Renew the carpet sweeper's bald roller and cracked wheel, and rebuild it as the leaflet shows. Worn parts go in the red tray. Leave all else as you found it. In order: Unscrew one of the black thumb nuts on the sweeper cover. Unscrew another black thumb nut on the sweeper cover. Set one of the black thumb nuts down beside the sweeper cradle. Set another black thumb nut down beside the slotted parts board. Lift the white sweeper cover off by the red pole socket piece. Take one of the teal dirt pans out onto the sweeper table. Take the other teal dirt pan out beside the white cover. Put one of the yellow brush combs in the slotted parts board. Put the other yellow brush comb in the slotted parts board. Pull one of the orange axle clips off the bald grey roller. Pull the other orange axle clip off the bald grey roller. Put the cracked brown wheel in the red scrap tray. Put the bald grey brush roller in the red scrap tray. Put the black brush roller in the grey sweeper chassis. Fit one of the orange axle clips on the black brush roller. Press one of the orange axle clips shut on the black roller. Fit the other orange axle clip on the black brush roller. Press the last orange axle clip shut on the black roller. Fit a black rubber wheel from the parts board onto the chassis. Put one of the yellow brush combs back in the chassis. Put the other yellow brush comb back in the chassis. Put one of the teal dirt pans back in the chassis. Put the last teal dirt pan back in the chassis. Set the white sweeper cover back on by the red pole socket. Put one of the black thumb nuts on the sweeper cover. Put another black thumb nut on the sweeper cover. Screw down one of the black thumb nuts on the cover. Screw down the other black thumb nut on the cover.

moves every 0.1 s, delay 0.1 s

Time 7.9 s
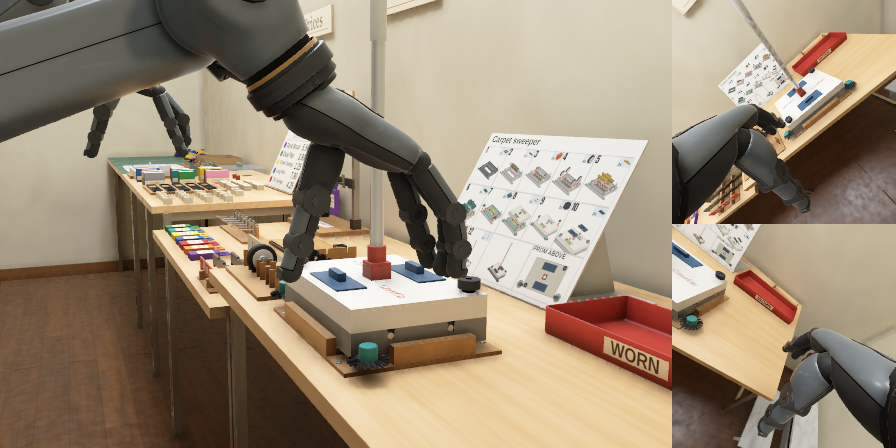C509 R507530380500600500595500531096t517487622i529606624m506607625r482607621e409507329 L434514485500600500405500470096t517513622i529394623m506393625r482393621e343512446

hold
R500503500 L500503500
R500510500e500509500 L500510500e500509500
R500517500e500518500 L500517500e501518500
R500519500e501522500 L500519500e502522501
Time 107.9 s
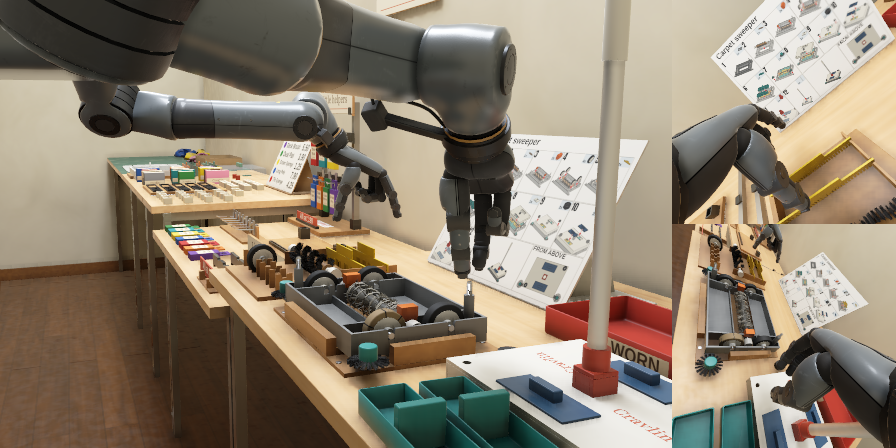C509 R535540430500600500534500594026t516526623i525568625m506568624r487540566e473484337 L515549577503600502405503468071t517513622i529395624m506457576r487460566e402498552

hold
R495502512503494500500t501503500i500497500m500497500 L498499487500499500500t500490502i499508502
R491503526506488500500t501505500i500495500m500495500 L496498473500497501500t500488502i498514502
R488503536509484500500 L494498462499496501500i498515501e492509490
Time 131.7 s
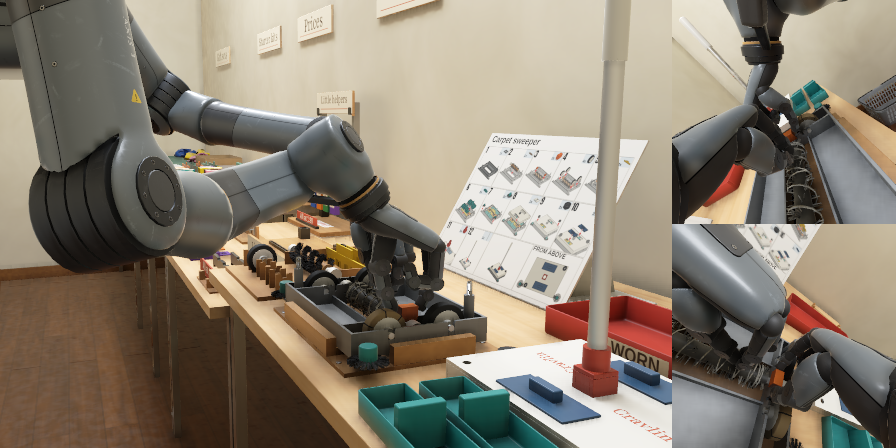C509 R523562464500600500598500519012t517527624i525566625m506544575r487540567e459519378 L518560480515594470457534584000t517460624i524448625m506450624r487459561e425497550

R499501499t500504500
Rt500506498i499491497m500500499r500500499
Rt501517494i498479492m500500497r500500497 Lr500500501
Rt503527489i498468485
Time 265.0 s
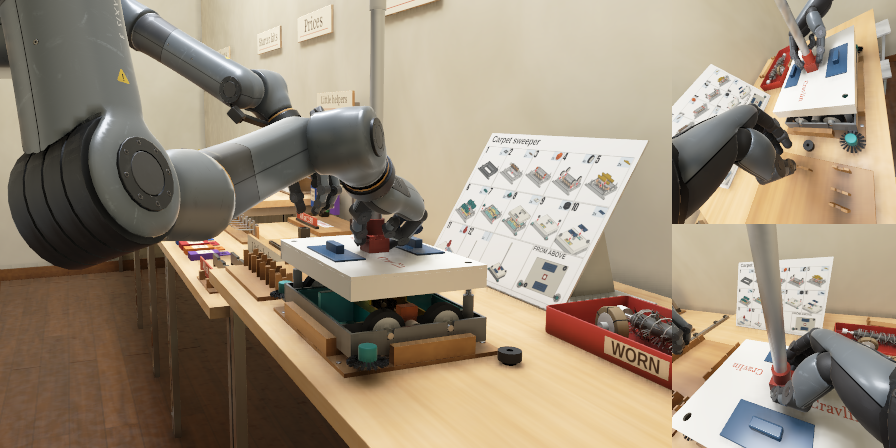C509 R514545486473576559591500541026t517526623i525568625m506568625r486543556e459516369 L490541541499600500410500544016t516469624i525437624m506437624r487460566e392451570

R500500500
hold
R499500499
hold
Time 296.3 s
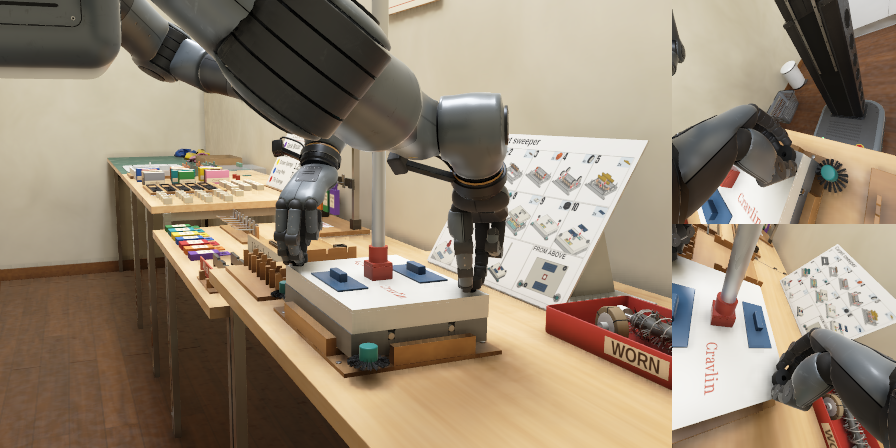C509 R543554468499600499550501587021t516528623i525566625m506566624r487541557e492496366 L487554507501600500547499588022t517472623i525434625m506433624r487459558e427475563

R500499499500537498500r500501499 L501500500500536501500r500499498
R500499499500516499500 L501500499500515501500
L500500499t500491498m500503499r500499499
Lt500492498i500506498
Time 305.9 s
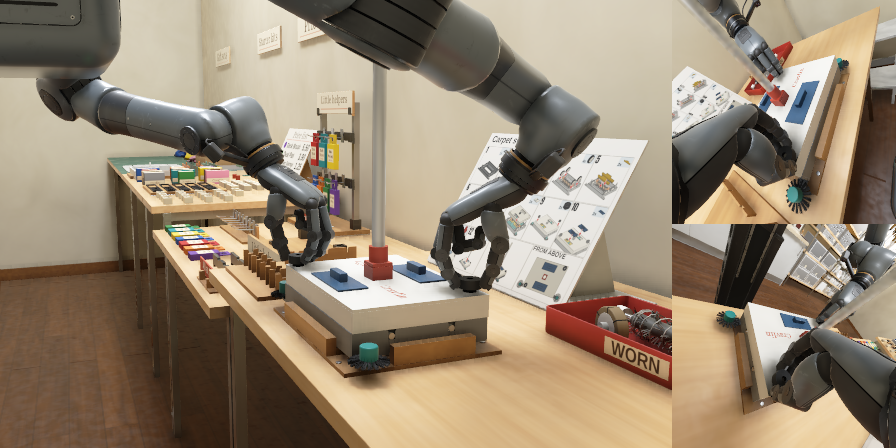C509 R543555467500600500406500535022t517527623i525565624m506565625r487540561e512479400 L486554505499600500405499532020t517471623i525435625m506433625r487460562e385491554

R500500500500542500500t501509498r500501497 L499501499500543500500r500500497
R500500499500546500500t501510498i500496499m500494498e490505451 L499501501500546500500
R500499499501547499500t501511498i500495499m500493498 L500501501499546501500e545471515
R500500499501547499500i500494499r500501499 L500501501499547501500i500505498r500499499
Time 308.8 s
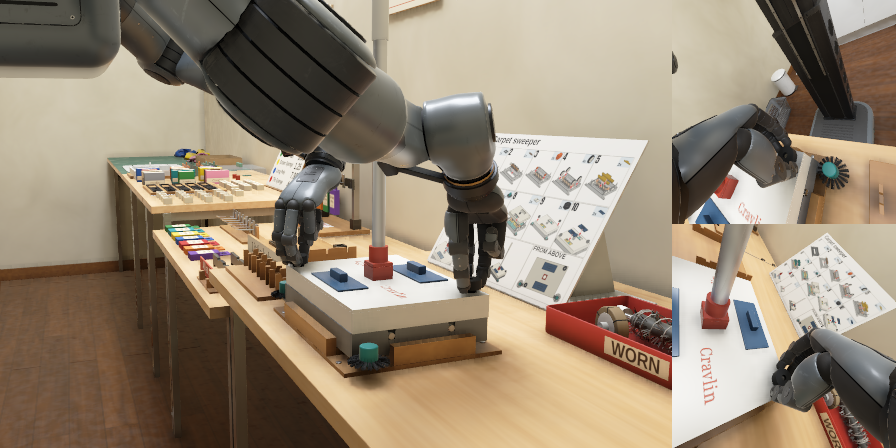C509 R543555467501600499526501597026t517526623i525569625m506568625r486543556e500488366 L487554506500600501523499597026t517475624i525433624m506432625r487459557e419475565

R501498500500452501500t500495500i501506499m500506499r500499505e525481524 L498500500500452499500t500505500i501494500m500495500r500501505
R500498500500452501500 L498500499500452499500e459497504
R499498501501453501500i500502500m500501500r500499505 L499500499500453499500t499502500r500501506e456512496
R500498501500453501500t500503500i500497500m500497500r500498507 L500499499500454499500t499496500i500503500m500504499r500500506
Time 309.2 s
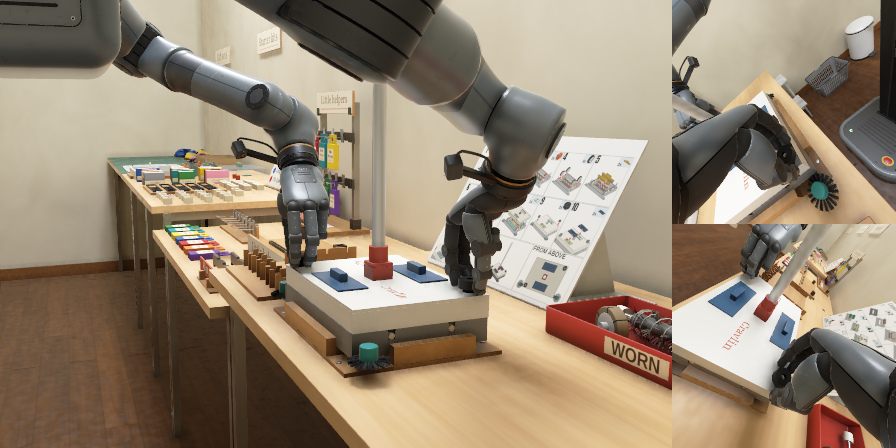C509 R543555467501600499457501590036t517521623i526574624m506574624r487542560e508482378 L486555506499600501453499589036t518480624i526427624m506427625r487460561e403474567

R500499501500453501500t500505500i500496500m500495500 L500499498500454499500t499494500i500504500m500506499e455535479
R500499501500453501500i499495500m500495500 L500499499500454499500i500504500
R500499501499466501500t500503500i500495500m500495500 L500499501501465499500t500495500i500504500m500505500
R500499501499484500500t500503500i500495500m500495500 L500499501501483499500t500496500i500504500m500499500
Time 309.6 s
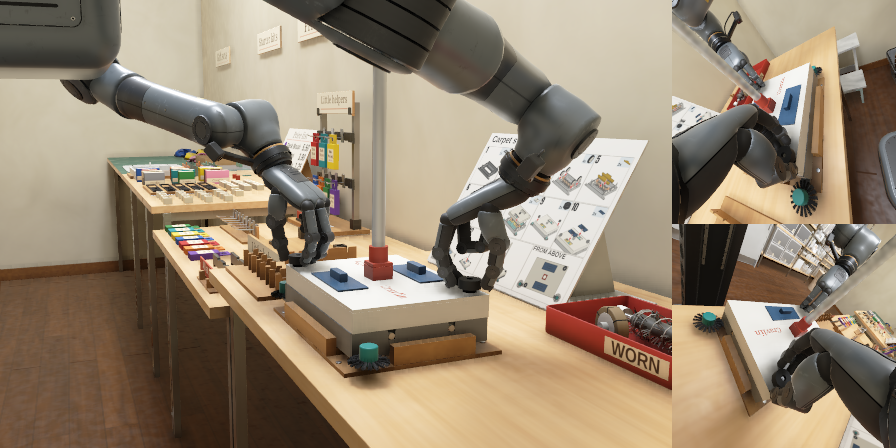C509 R544554467500600501410500544028t517525623i526570625m506569625r487540567e512479398 L486555505499600499409499542027t517474624i526431624m506431625r487460566e386489556

R500500500500495500500t500498500i499495500m500495500 Lt500496500i500502500
R500500500500498500500i500497500m500495500 L500500500500498500500t500499500i500501500m500502500
Rt501507499i500496499m500497499r500500499 L500500501500498500500t501487496i499507498m500508498r500500499
R501500499500499500500t502521495i499490497m500492496r500500497 Lt502480493i499511497m500512496r500500497
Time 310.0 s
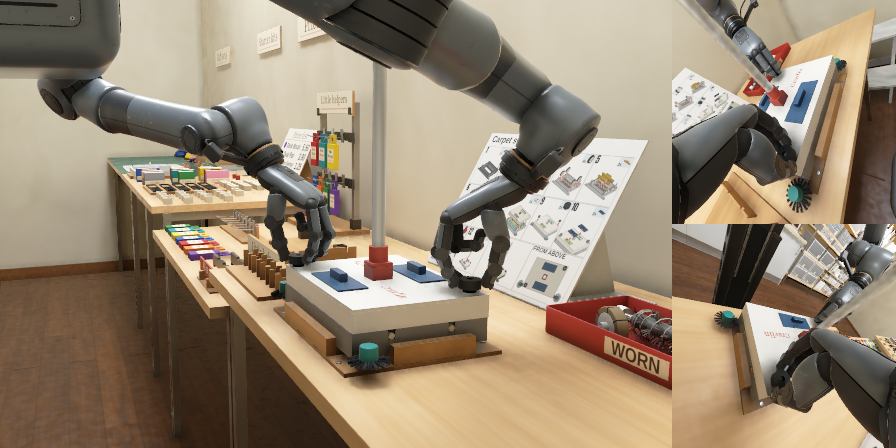C509 R543554467500600501407500536025t517524623i525566625m506565625r487540567e512479400 L486554506499600500406499533024t516472624i525432625m506430625r487460566e385491555

R501500499500499500500t503532489i499485495m500487493 Lt502480493
Rt503531488i499484494m500485493r500500497 Lt503479493i499512497m500511496r500500497
Rt504531488i498482494m500484493r500500497 Lt503477492i499513496m500512496r500500497
Rr500500497 Lt503474490i499515496m500514495
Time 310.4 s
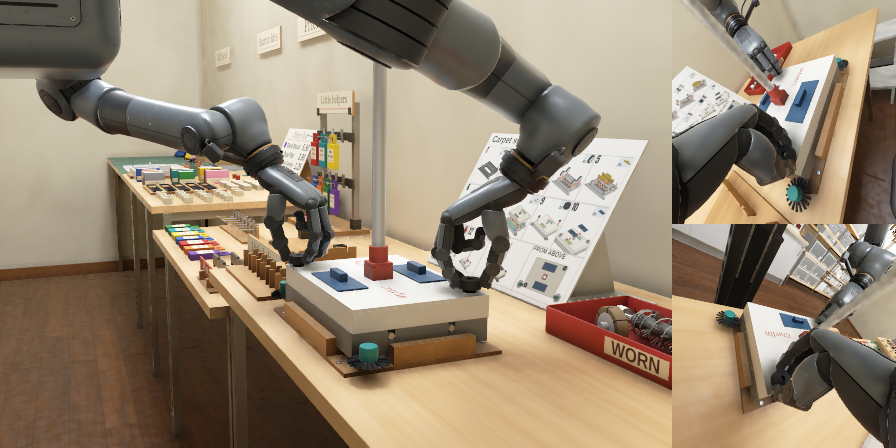C509 R544554467500600501406500535020t516529623i525566625m506564624r487540564e512479400 L486555506499600500405499532020t517470623i525433624m506433624r487459563e385491554

Rr500500497 Lt504470488i499517495m500515494r500500497
R500500500500510500500r500500497 L500500499500510500500
R499500500500524500500 L500500499500524500500r500499497
R499500500500532500500r500501498 L500500499500532500500
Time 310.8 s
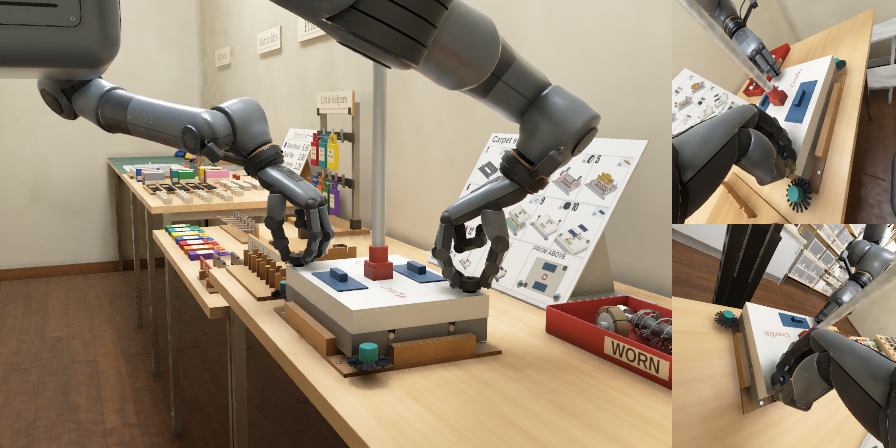C509 R544554467500600500411500545020t516528623i525565625m506564624r487540559e512480395 L486555506500600500409499542020t516470623i525434624m506433624r487459560e389486559

R500500499500534500500e494503463 L500500499500534500500
R500500499501534500500 L500500499499534500500t504470487i499515495r500499498
R500500499501534500500r500501499 L500501499499534501500
R500500500500534499500 L500501499500535501500
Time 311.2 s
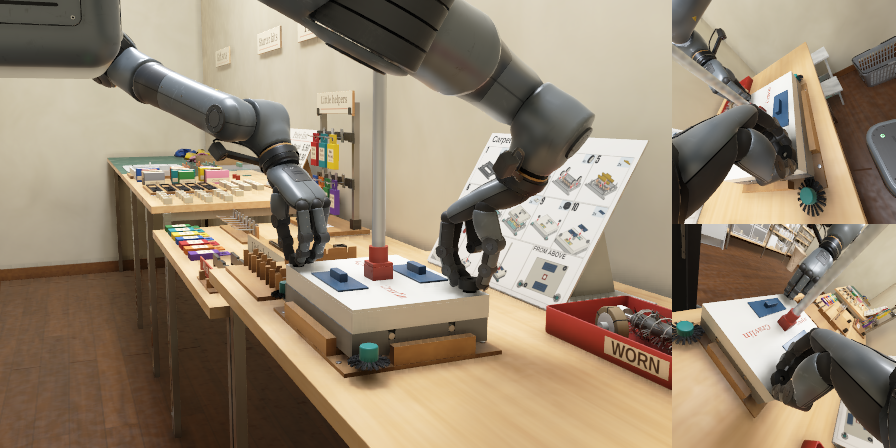C509 R543554467500600500444500583020t516528623i525565625m506564624r487541558e509482379 L486554506500600501441500581019t516470623i525434624m506434624r487458557e403472567

R500501499500535499500 L500500499500535500500
R500501499501535500500 L501500499499535500500
R500501499501534500500 L501500498499535501500
R500501499500534500500 L501500498500535501500
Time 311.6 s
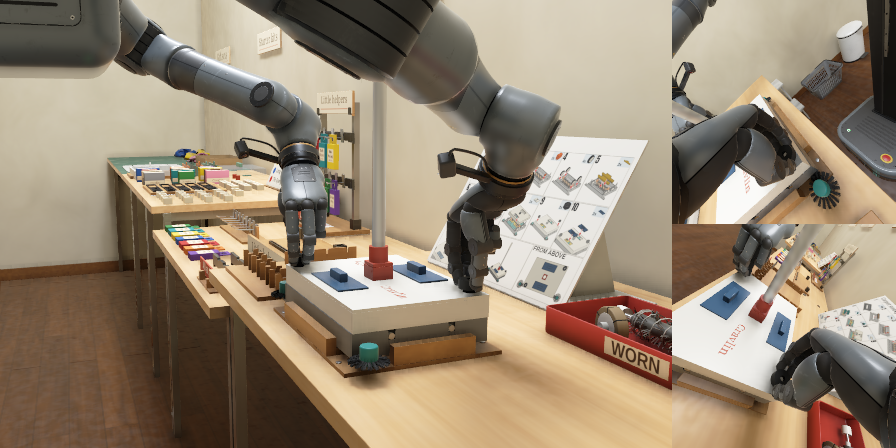C509 R543554467500600500492500600020t516528623i525565625m506564624r487542557e504483368 L487554507501600501489500599019t517470623i525434624m506434624r486458556e415472567

R499500499500535500500 L501500498500535500500
R499500499500535499500t506531488r500501499 L501500498500535500500
R499500500500534499500 L501500499500535500500
R499500500500535500500 L501500499500535500500
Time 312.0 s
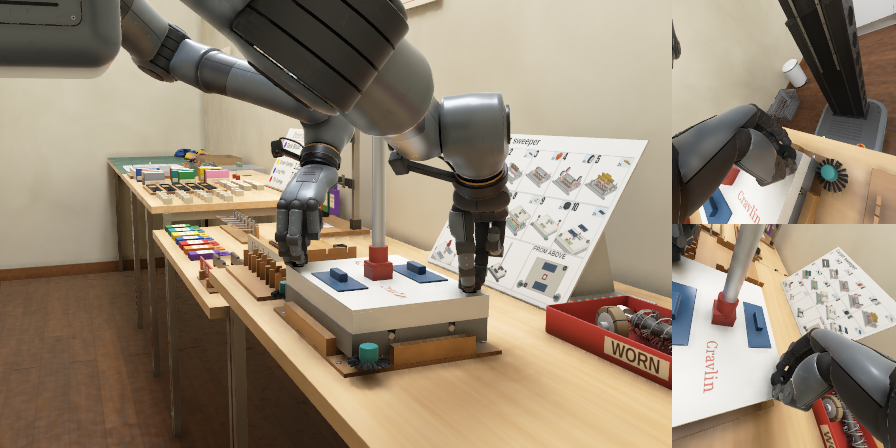C509 R543554467500600499536501593020t516528623i525565625m506564624r487542557e498489365 L487554507501600500533499594019t517470623i525434624m506434624r486458556e424475564

R499500500500534500500 L501500499500534500500
R500500499500525499500 L501499499500524500500
R500500499500511499500 L500499499501511500500
L499499499501503500500
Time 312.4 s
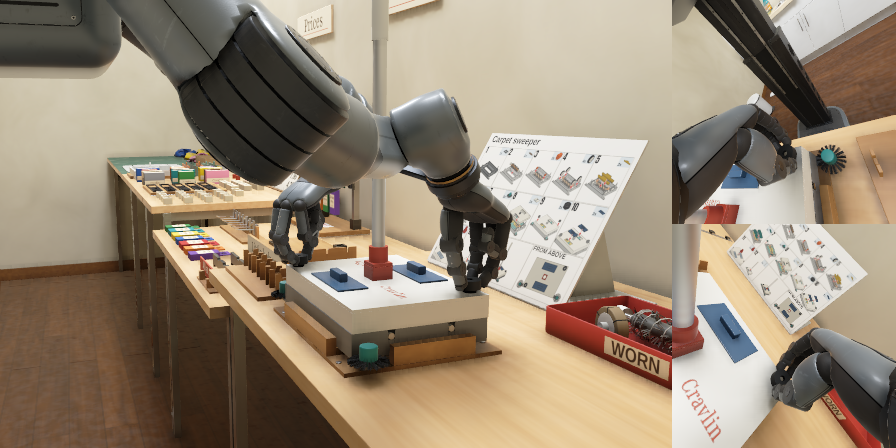C509 R543554467500600500574500568020t516528623i525565625m506564624r486543556e489500368 L488554507501600500571500570019t519469623i525433625m506434624r486458556e434476560

hold
Rt506528489i499484494m500486494 Lt500474490i499515495m500513495
R500500499500501500500t503513497i499492498m500494498 Lt500488496i499507498m500506498
Rt499500500i500501500m500501500 Lt500501500i500499500m500499500
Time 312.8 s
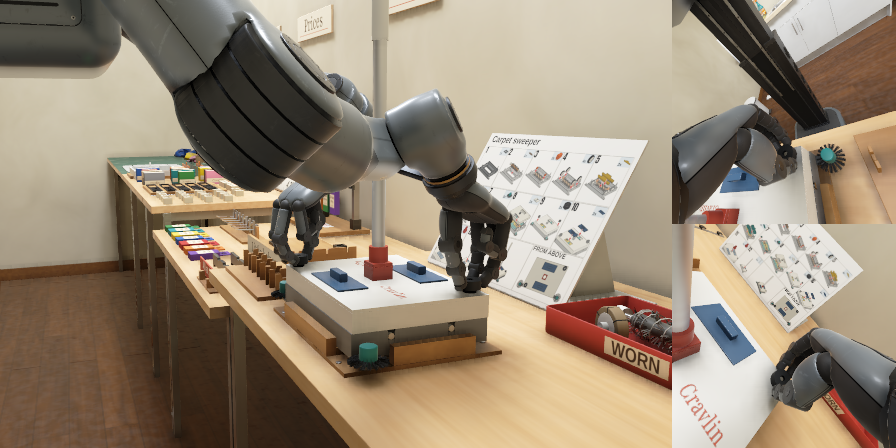C509 R543554467500600500575500566020t516528623i525565625m506564624r486543556e488501369 L488554507501600500573499569019t519469623i525433624m506434624r486458556e435476560

R499500499500485500500t500499500 L499500498500485500500
R499501499499462500500t500499500i500502500m500501500 L499500498500463500500t500501500i500498500m500498500
R500501500499452501500t500498500i500501500m500502500 L498500499500453500500t500501500i500498500m500498500
R500500500500454501500t500496500i500503500m500504500 L498500500500454500500t500502500i500496500m500496500e463491514
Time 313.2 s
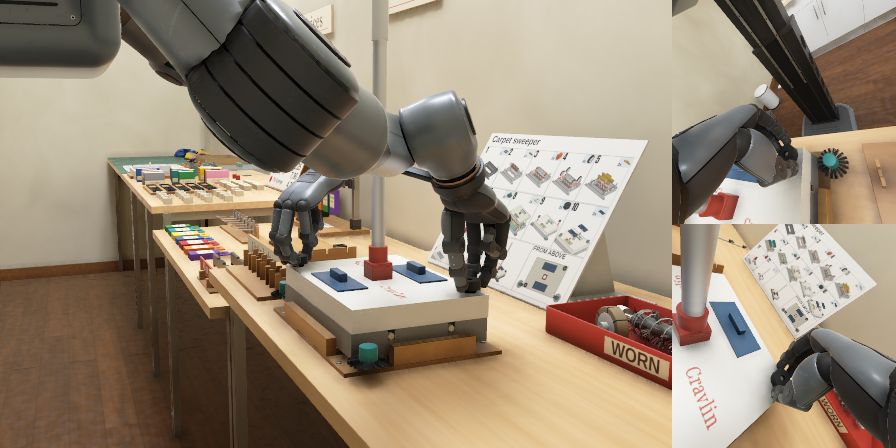C509 R543554467501600499556500583024t516527623i525568625m506566625r486543556e493495366 L487554506501600501553499585024t519473623i525431625m506433624r486458556e429476562

R500499499500456501500t500493500i501506500m500508500r500498504 L498500500500456500500t500506500i500496500m500495500r500501504
R500498499500456501500i500504500m500506500r500499505 L498500499500456500500t499507500r500502506
R500498500500456501500t501497500r500499505 L499501500500456500500t498505500r500503507
R500498501501455501500t501500500r500499506 L500500500500455500500t499501500r500501506e461503501
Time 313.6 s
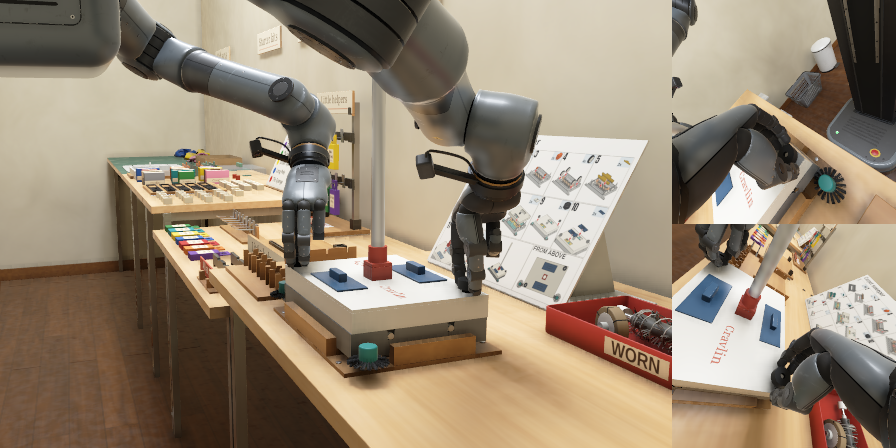C509 R544555467501600498492502600036t516521623i526573625m506573625r487541559e506480369 L487554506500600501488499599034t518478623i526427625m506428624r487459560e414473567

R500498501501454502500r500499505 L500500499500455500500r500500504e457516494
R499498502500453502500t500506500i499494500m500495500r500499504 L499500499500454499500t500495500i500504500m500504500r500499503
R499499502500453501500t500505500 L500499499501453499500i500505500m500505500
R499499501500456500500i499493499m500495500r500500501 L500499500501456499500t499496500i500505500e458544467
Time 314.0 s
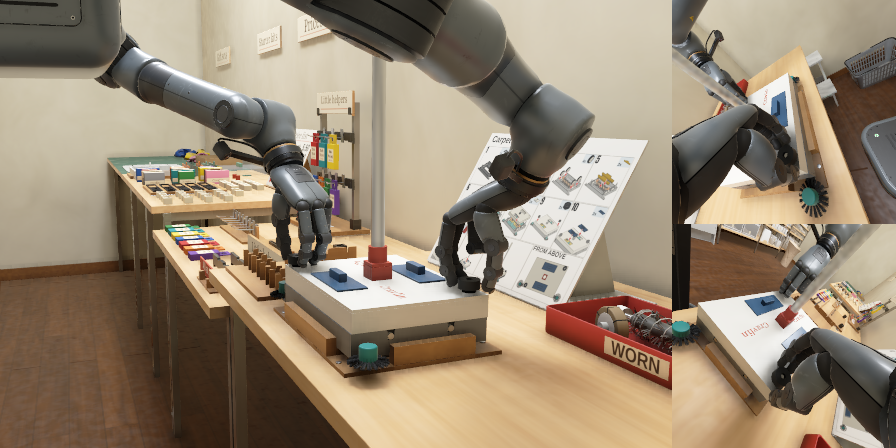C509 R544554467501600500425500566032t517523623i526571625m506571625r487540566e512478391 L486555506498600500423499564032t517478623i526429625m506429624r487460566e392482562

R499499500499471500500t500504500i500498499m500495500 L500499501501471499500t499496500i500505500m500505500
Rm500495500 L500500501501488499500i500505500m500505500
R501500499499497500500t500504500i500501500m500495500 L501500500501496499500t500496500i500501500m500505500
Rt501505499i500497500m500497499 Lt501496499i500503499m500502499
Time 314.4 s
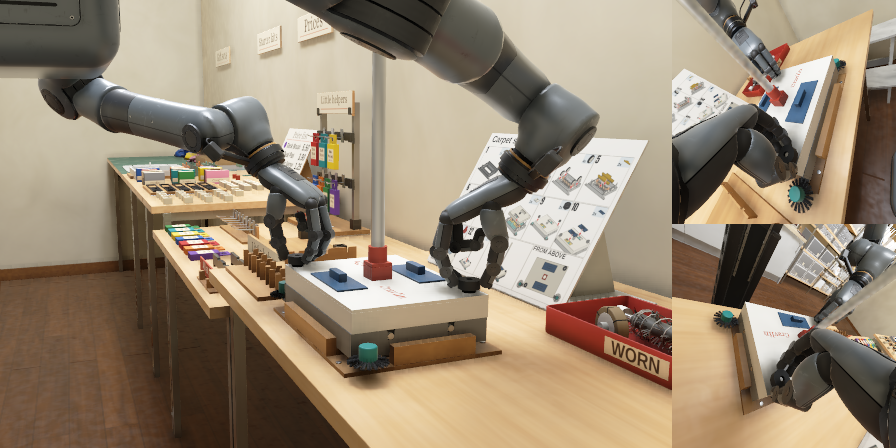C509 R543554467501600500407501537024t517526624i525568624m506567625r487540567e513477399 L486554506499600500406499534024t516474624i525433625m506434625r487460567e385491554

R501501500500499500500t502517495i499490498m500491496r500500498 L500501500500499500500t502482495i499509497m500507497r500500498
R500501500500499500500t503528489i499485495m500485492r500500497 L500501500500499500500t504471489i499515495m500512494r500500497
Rt503530488i499484495m500483492 L500500500500499500500t504468488i499516495m500514494
Rt502522492i499489497m500487495r500500497 Lt504468488i499517495m500515494r500500497
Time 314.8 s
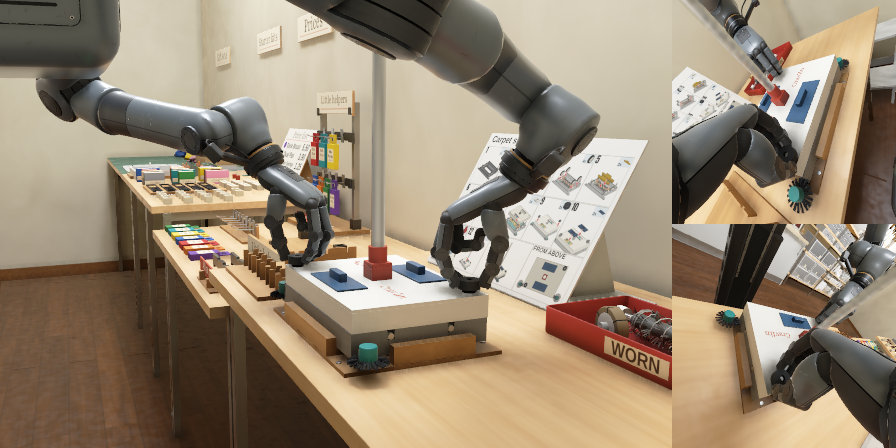C509 R544554467501600500406501535020t517529623i525566624m506566625r487540565e513477400 L486555506500600500405499532021t516472623i525435624m506435624r487459565e385491554

Rt502519494i499491498m500489496r500500497 Lt504469488r500500497
hold
Ri499490497r500500497 Lr500500497
hold
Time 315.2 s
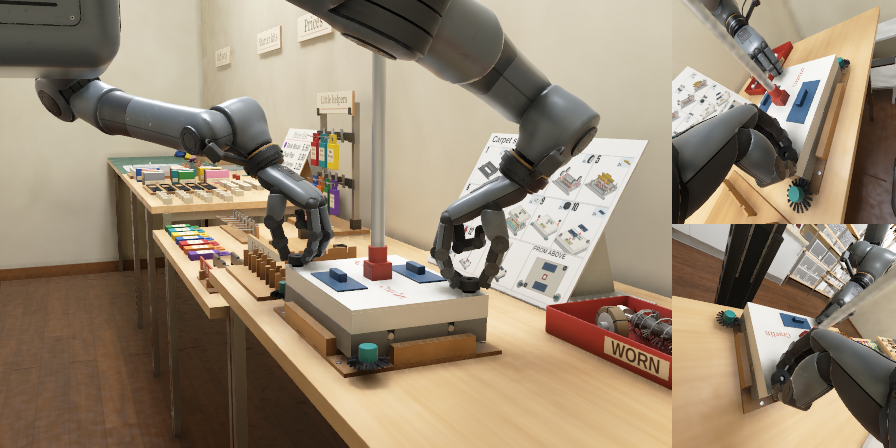C509 R544554467501600500406501535020t517529623i525566625m506566624r487540561e513477400 L486554506500600500405500532020t516472623i525435625m506436624r487459561e384491554

hold
Rt501520493r500501498 L501500501r500499497
hold
hold
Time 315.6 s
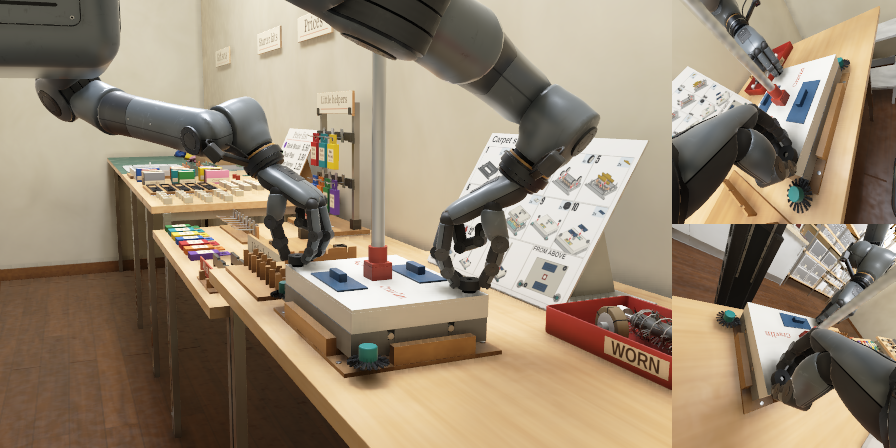C509 R544554467501600500406501535020t517529623i525565624m506566624r487541558e513477400 L486554506500600500405500532020t516472623i525435625m506436624r487459558e385491554

Rr500501498
Lt505468487r500499499
R500500500500507500500 L500500500500508500500
R500500500500521500500 L500500499500522500500
R500500500500531500500 L500501499500531500500
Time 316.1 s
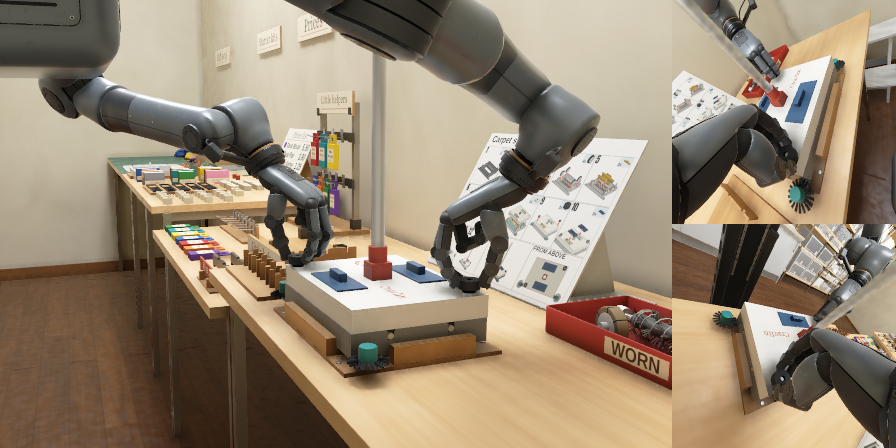C509 R543554467501600500412501548020t515529623i525565624m506566625r486542556e513478395 L486554506500600501411500546020t517472623i525435625m506437624r486458556e388486558

R501500500501534500500t504522493m500487495r500501500 L500501499499534501500
R501500500501530500500t505525491i499489497m500486494 L499500499499529501500
R501500500501520500500t507528490i499488496m500484493 L499500499500520500500t501469488i499518494m500511495
R501500500500514500500t508529489i499487496m500483493 L499500498500514500500
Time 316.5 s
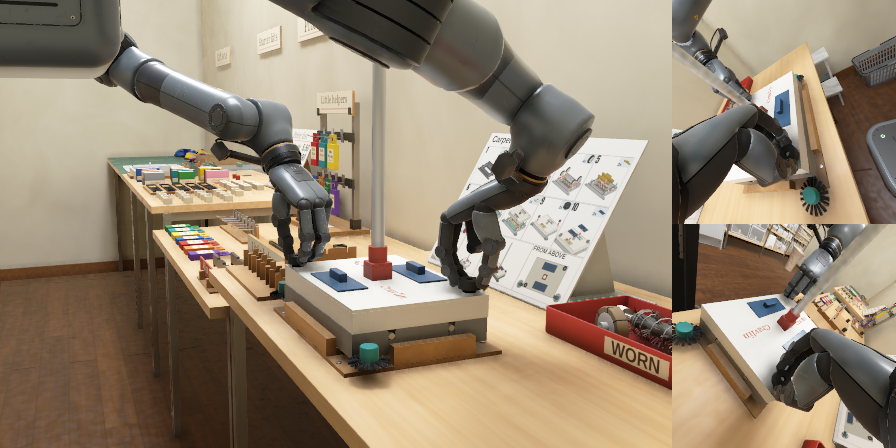C509 R543554467500600500439500579020t513529623i525564624m506566625r486543556e510480382 L487554507500600501436500577019t520471623i525434625m506438624r486458556e400475566

R501500500500512499500e499497489 L498500498499513501500
R501500500500512499500 L498501499500512501500
R500500500500499500500 L500500499500498500500
Rt510529489
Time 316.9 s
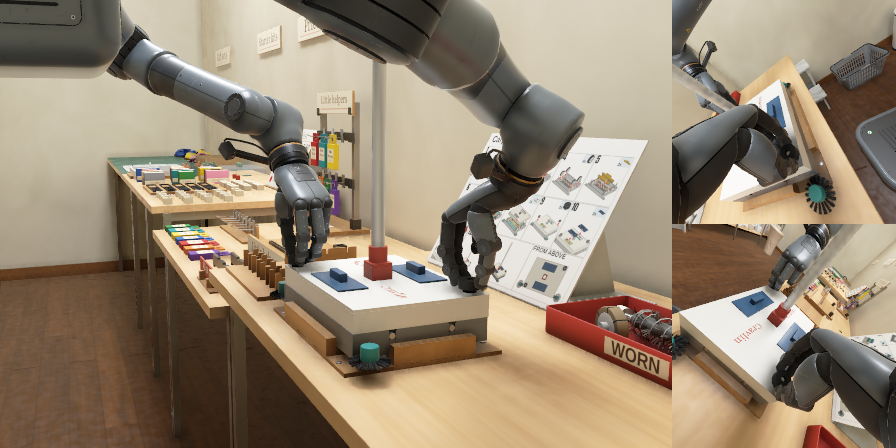C509 R543554467500600500450500587019t512529623i525564624m506566625r486543556e510479379 L487554507500600501446500584018t520471623i525433625m506439624r486458556e403473567

L499500499500498500500t499470487m500510495
hold
L500500499
R500500499500501500500t510530488
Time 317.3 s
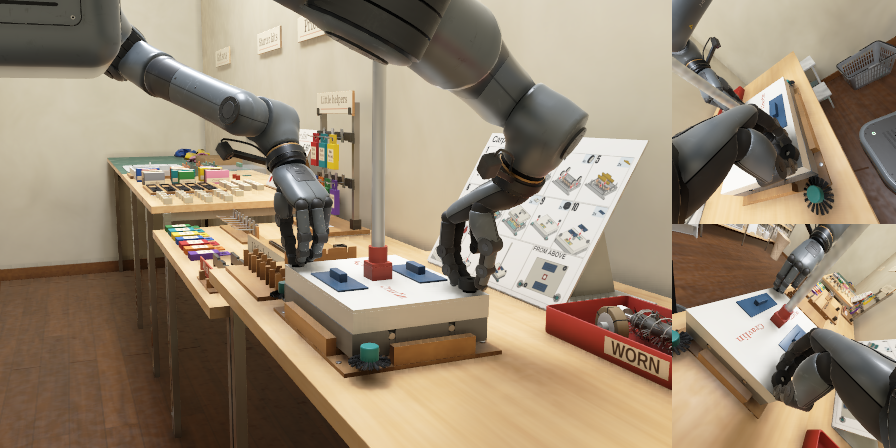C509 R543554467500600500445500584020t514529623i525564624m506566624r486543556e510479380 L487554507500600500442500581018t518471623i525434625m506438624r486458556e402473567

R500500500500512500500
R500500500500525500500
R500500499500531500500
R500500499500533500500
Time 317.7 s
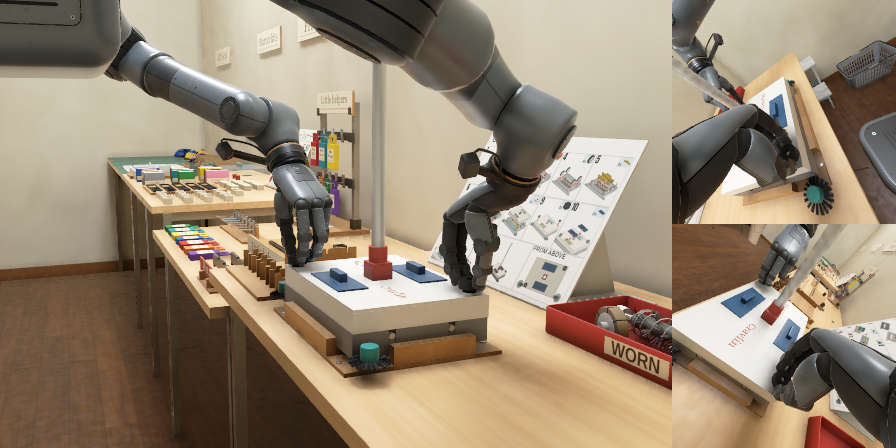C509 R543554467500600499472500596019t514529623i525564624m506566625r486543556e508480373 L487554507501600500442500581018t518471623i525433625m506438624r486458556e402473567

R501500499500533499500
R502500499500532499500 Lt499471488i499519493
R502500499501525499500t513529488m500482492
R503500499501517499500
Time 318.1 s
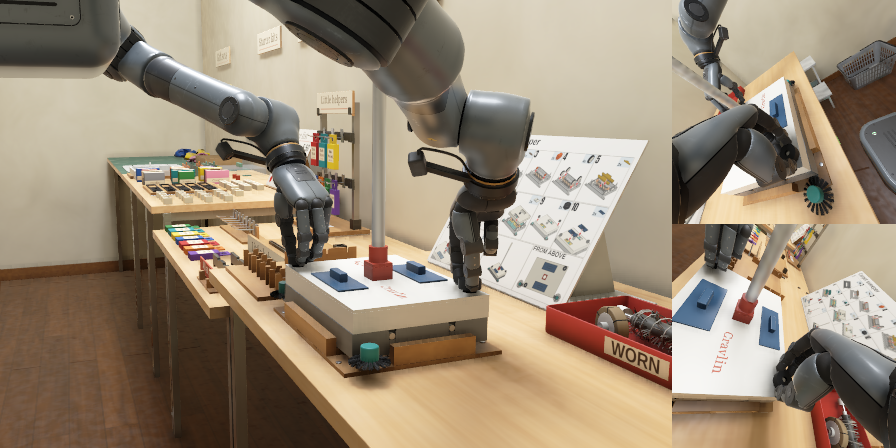C509 R542554467499600500510501599019t511529622i525563624m506567625r486543556e505481367 L487554507501600500442500581018t518471623i525433625m506438624r486458556e402473567

R501500499499494500500 L500500499500500500500
Rt516530488 L500500499
R501500500
hold
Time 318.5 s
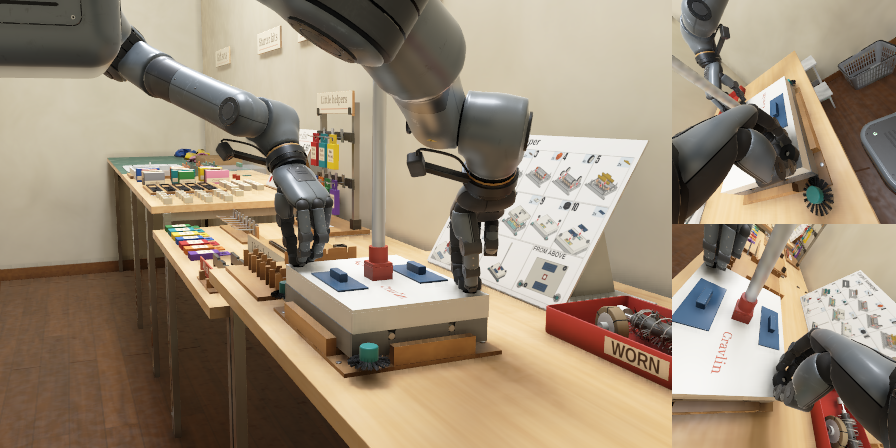C509 R542554467500600499507501600020t514529623i525563624m506566624r486543556e505480367 L487554507501600500441500581018t517471623i525434625m506438624r486458556e402473567

hold
Rt508518495i499494498m500490496 Lt500483495i499511497m500506498
Rt501502500i500499500m500499500 Lt500498500i500501500m500501500
Rt500499500i500501500m500501500 Lt500501500i500499500m500499500
Rt501499500i500502500m500501500 Lt500501500i500498500m500498500
Rt501499500i500503500m500502500 Lt500501500i500498500m500498500
